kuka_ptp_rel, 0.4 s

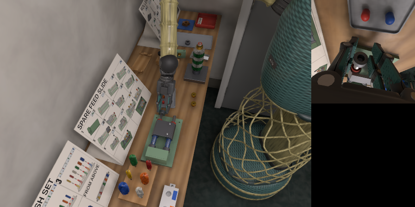R joints 109 34 40 120 -114 -21 27, 631 -43 45, 18 45 -87, -93 36 0, 32. Torso joints 706. Base. Camera 694 617 1021, -2 -58 -82, -99 11 -5

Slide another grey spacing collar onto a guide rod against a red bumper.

PTP_REL {A1 -0.35, A2 -1.00, A3 0.62, A4 -0.66, A5 0.31, A6 -0.15, A7 0.44}
GRIP(0.0)
